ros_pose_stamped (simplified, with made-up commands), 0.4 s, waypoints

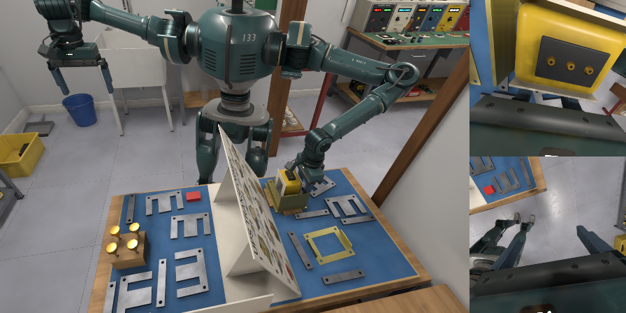R 387 -352 356, -1 0 -100, 36 -93 -1, 110. L 317 320 49, 0 0 -100, -91 -42 0, 47. Base. Camera 935 188 693, -74 -14 -66, -22 98 4
right_pose: {position: {x: 0.3871, y: -0.3520, z: 0.3556}, orientation: {x: -0.983, y: -0.184, z: 0.004, w: 0.003}}
right_gripper: {position: 0.1100}
left_pose: {position: {x: 0.3173, y: 0.3202, z: 0.0487}, orientation: {x: 0.841, y: -0.541, z: -0.001, w: 0.002}}
left_gripper: {position: 0.0466}
base: {forward: 0.0000, left: 0.0000, turn_left: 0.000}

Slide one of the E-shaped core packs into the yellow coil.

right_pose: {position: {x: 0.3930, y: -0.3386, z: 0.3432}, orientation: {x: -0.983, y: -0.184, z: 0.004, w: 0.003}}
right_gripper: {position: 0.0700}
left_pose: {position: {x: 0.3160, y: 0.3273, z: 0.0595}, orientation: {x: 0.841, y: -0.540, z: 0.000, w: 0.002}}
base: {forward: -0.0001, left: -0.0001, turn_left: 0.000}
